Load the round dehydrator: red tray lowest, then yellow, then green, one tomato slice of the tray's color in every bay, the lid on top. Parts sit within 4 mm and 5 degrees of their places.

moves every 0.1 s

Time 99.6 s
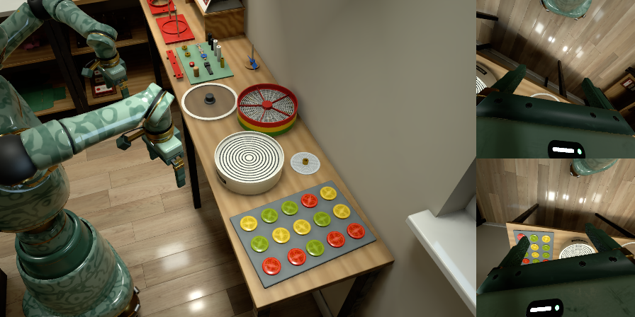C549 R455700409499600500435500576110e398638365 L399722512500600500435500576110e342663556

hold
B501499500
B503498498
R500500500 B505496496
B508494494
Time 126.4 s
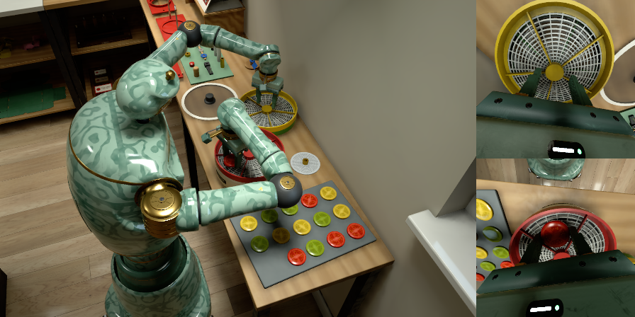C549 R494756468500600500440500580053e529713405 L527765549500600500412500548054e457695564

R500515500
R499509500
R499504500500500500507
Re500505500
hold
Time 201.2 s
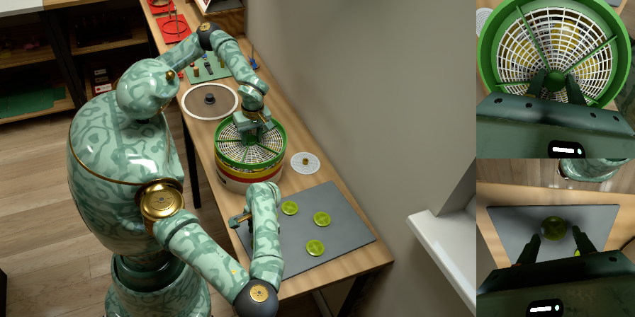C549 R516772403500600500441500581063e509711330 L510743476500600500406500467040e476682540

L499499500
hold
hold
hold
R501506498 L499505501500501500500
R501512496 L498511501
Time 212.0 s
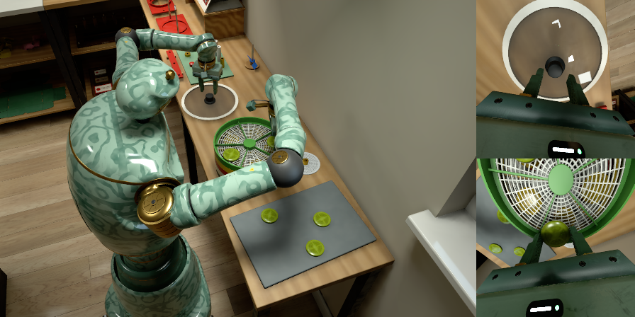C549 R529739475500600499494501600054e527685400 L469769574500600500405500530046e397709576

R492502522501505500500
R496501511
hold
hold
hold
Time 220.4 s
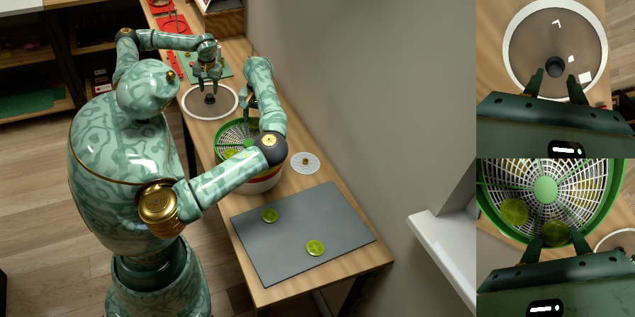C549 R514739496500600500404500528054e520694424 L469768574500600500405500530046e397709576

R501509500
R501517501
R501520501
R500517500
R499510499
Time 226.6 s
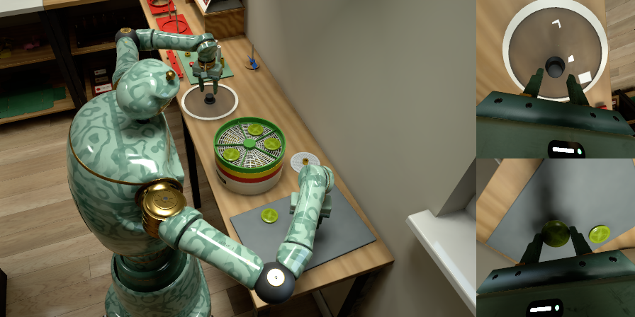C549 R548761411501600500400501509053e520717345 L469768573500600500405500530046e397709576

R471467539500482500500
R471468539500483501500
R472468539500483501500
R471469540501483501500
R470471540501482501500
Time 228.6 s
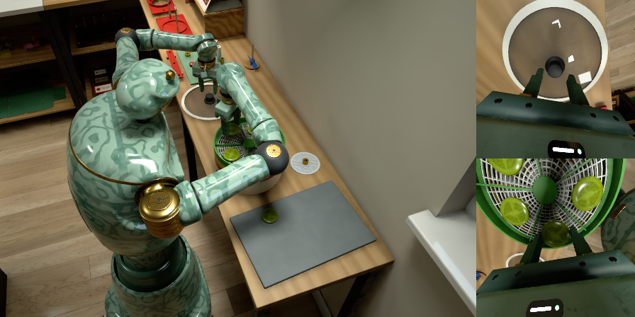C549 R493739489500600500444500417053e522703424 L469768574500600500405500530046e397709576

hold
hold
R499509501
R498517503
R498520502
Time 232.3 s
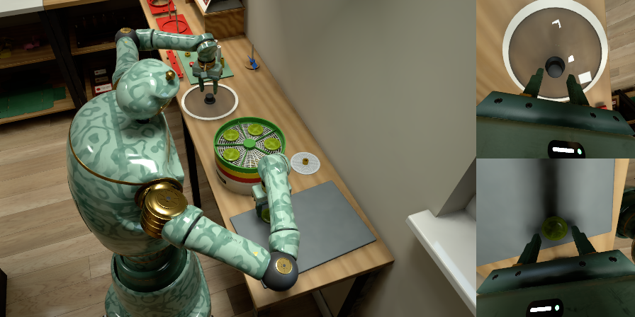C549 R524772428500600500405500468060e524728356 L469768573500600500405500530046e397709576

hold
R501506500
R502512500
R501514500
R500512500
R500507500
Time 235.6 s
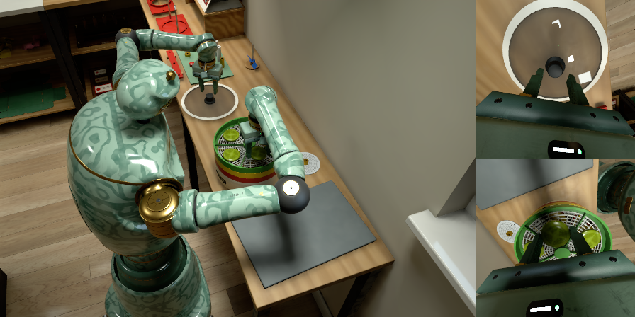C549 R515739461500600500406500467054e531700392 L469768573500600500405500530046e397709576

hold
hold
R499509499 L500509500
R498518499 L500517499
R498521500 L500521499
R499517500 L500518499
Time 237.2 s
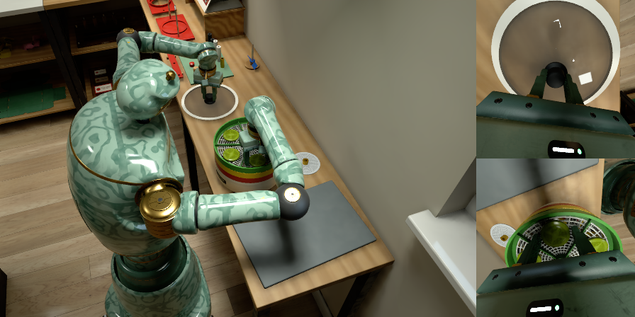C549 R515748461500600500406500467061e532706391 L469777573500600500405500530033e398710577

hold
hold
R500490499 L500490498
R501481495 L502481495
R504476483 L505470486
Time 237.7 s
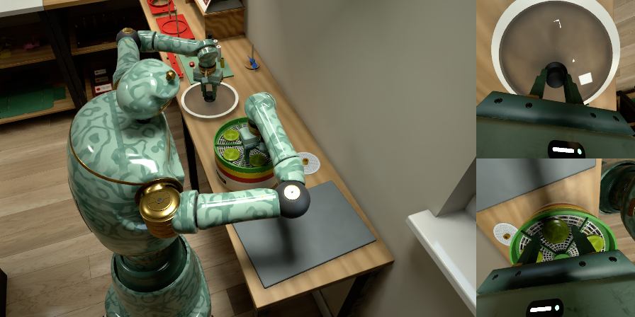C549 R515743460500600500406500467061e532703391 L470773572500600500405500530033e398710577

R507476469500500500540e499486470 L509464476
R511480457500500500540 L513460468
R513485450500500500540 L515459464
R514488447500500500540 L515460462
R513489446499500500538 L514460462
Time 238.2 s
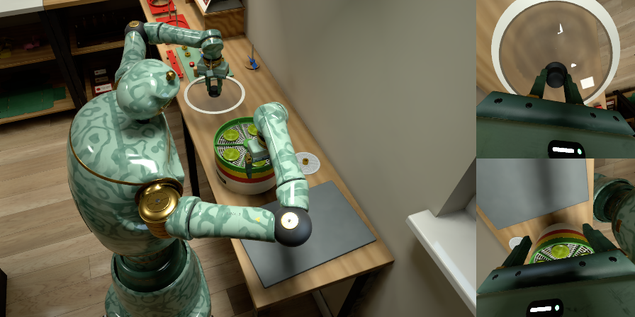C549 R521734436500600501406501467110e529698369 L477752555500600500405500530033e407703578

R513489445e483500449 L515460462e529473497
R513489446e479497449 L515461462
R513492449e476495452 L516464459
R511495455 L517469456
R509497466 L520478453
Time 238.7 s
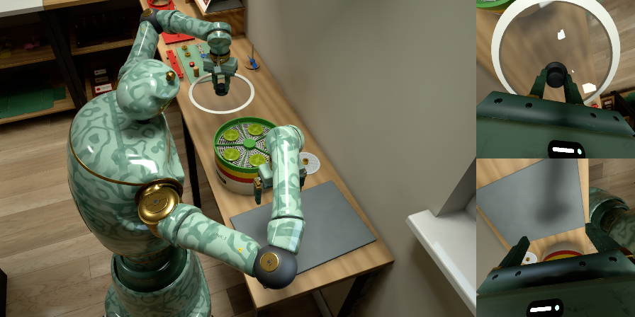C549 R528730411500600500406500467110e518697344 L485734534500600501404500529033e424689575

R506499476e486499480 L521487450
R503500487e491496489 L522495449
L522500448
R500500500 L522502448
L523503447
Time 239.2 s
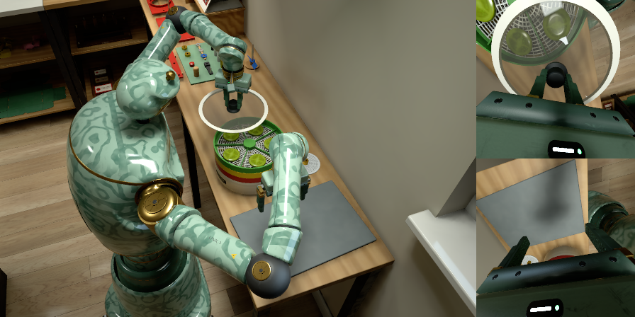C549 R529730407500600500406500467110e514696338 L497733507500600501404500529033e449682564

L522503447
L522503448
L521503451
L519503457
L514502467
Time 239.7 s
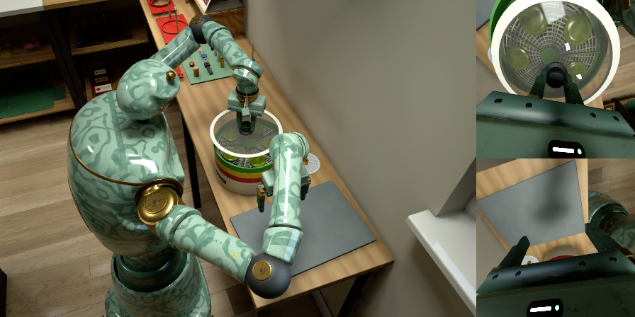C549 R529730406500600500406500467110e515696338 L507734483500600500404500530033e470680547

L510501477
L505501488500500500500
hold
hold
hold
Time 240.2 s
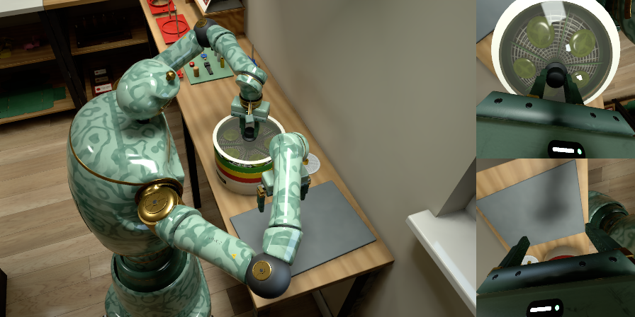C549 R529730407500600500406500467110e515696338 L509735478500600500404500530033e474680541

L500499500
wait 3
L499504500
L500510500
L500512500
L500511500
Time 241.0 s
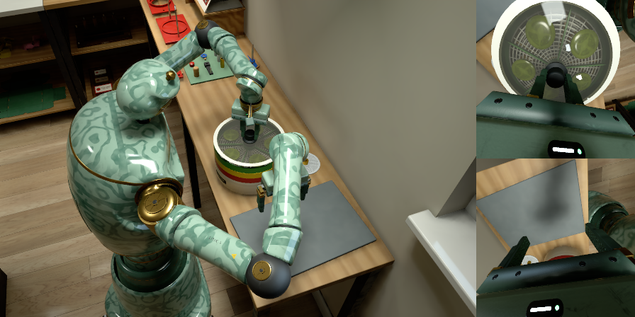C549 R529730407500600500406500467110e515696338 L509738478500600500404500530033e475682541

L500507500
L500503500500500500513
L499501500
L499500500500500500500
hold
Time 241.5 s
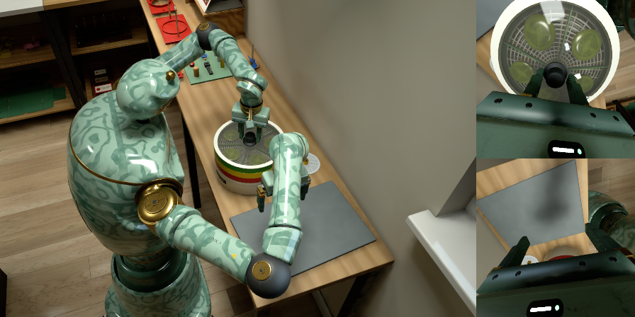C549 R529730407500600500406500467110e515696338 L509741478500600500404500530046e475683542

hold
hold
L499490501
L497481504
L490476515
L483477528500500500540
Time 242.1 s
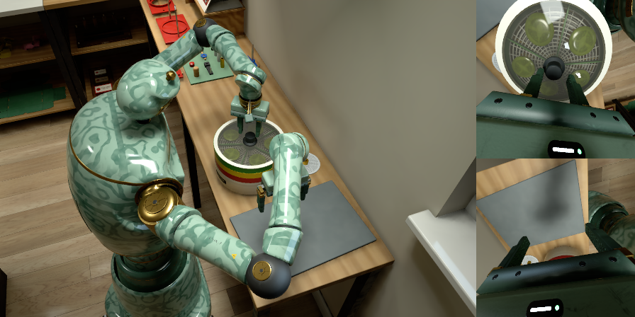C549 R529730406500600500406500467110e515696338 L508734481500600500405500530046e472680544

L477480539500500500540
L474484545500500500540
L472486547500500500535
L472487548
L474488545
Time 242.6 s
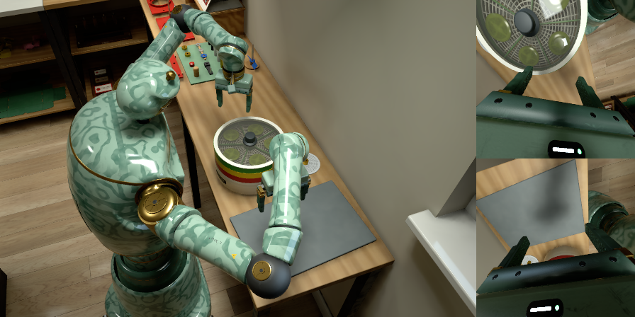C549 R529730407500600500406500467110e515696338 L495726503501600500404501530090e452678561

L476489540
L481491531
L487494521
L494497511
L498499504
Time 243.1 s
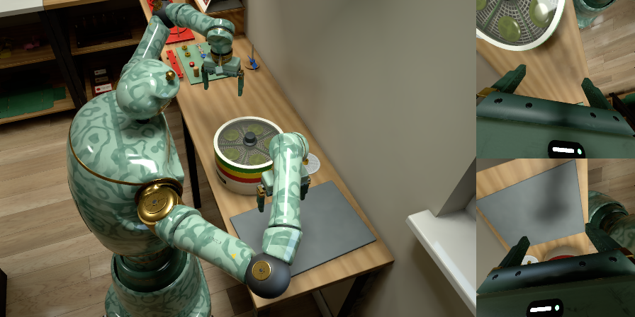C549 R529730407500600500406500467110e515696338 L487722517500600500404501530110e437679568

hold
hold
hold
hold
hold
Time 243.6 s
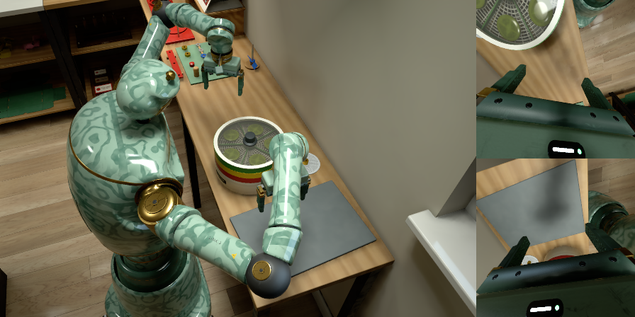C549 R529730407500600500406500467110e515696338 L487722518500600500404500530110e437679568

hold
hold
hold
hold
hold
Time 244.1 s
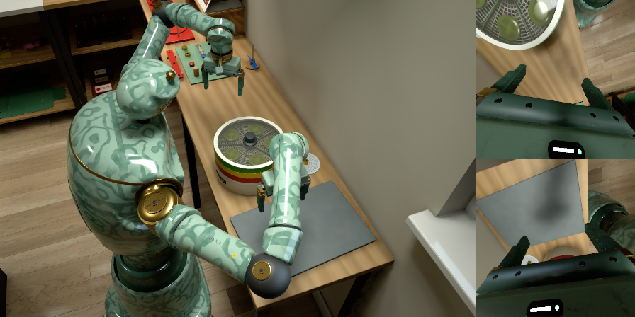C549 R529730407500600500406500467110e515696338 L487722518500600500404500530110e437679568

done
